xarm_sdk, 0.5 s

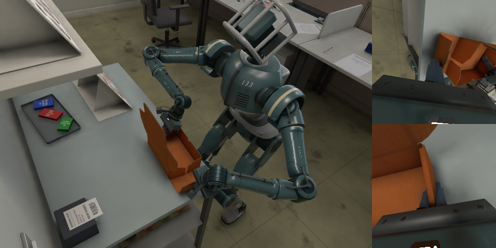R 418 -123 23, 51 -5 -86, -9 -100 0, 9. L 449 207 58, -3 -45 -89, -7 -89 45, 0. Base. Camera 877 647 983, -44 -57 -70, -82 56 7
right.set_servo_cartesian([418.0, -122.6, 23.5, 179.7, -30.9, -5.1])
right.set_gripper_position(73)
left.set_servo_cartesian([449.1, 206.9, 57.6, 153.1, -0.4, -4.6])
left.set_gripper_position(0)
base.move(0.0, 0.0, 0.0)

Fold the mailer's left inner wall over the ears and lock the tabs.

right.set_servo_cartesian([419.9, -121.5, 20.3, 180.1, -32.3, -5.0])
right.set_gripper_position(63)
left.set_servo_cartesian([450.5, 203.1, 31.7, 152.9, -0.4, -4.9])
left.set_gripper_position(1)
base.move(0.1, 0.0, 0.0)
